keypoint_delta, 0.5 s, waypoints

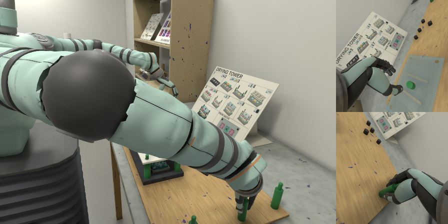R 197 402 396, 0 100 -1, 72 0 70, 13, tips 13 26 104, 20 52 105, 6 52 105. L 7 317 968, 0 100 0, -99 0 10, 37, tips 13 -15 104, 20 -64 105, 5 -64 105. Base. Camera 450, 1 37 93, 100 -3 0

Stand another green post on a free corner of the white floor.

R492484508510500511490499493t501511497i499494498m500495498 L500500500505500499496500501t500501501i500500500m500499501 B500500500
